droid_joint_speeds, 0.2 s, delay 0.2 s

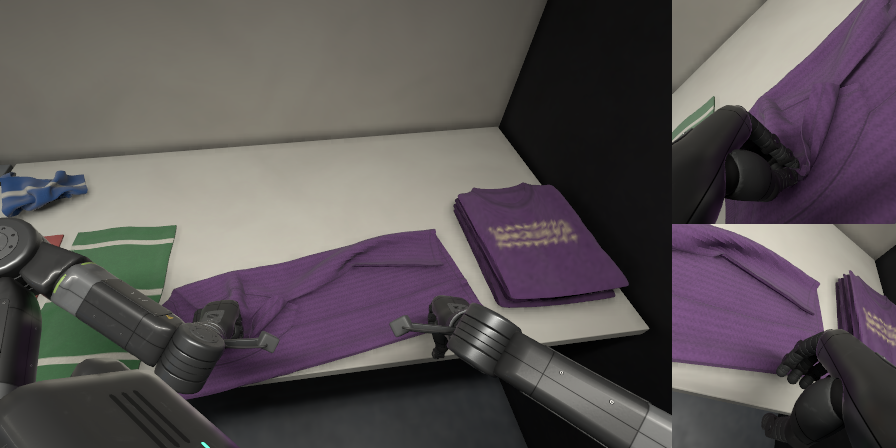R joints -16 112 28 134 74 -59 65, 424 -286 882, -7 0 -100, 100 0 -7, 41, tips 15 18 124, 21 75 125, 4 75 125, -12 76 121, -27 77 109. L joints 113 29 -101 140 61 -102 125, 387 93 851, 5 1 -100, -96 -27 -5, 0, tips 14 -41 125, 22 -52 126, 3 -51 125, -13 -47 122, -27 -49 109. Torso joints 171. Base. Camera 112 -145 1525, 66 10 -75, 14 -99 0

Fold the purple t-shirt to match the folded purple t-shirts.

[0.00, 0.00, 0.00, 0.00, 0.00, 0.00, 0.00, 0.57, 0.000, 0.000, 0.000, 0.000, 0.000, 0.000, 0.000, 0.000, 0.000, 0.000, 0.000, 0.000, 0.000, 0.000, 0.000, -0.07, -0.11, -0.03, -0.08, -0.01, -0.01, 0.03, 1.00, 0.000, 0.000, 0.000, 0.000, 0.000, 0.000, 0.000, 0.000, 0.000, 0.000, 0.000, 0.000, 0.000, 0.000, 0.000, 0.000, 0.000, 0.000, 0.00]
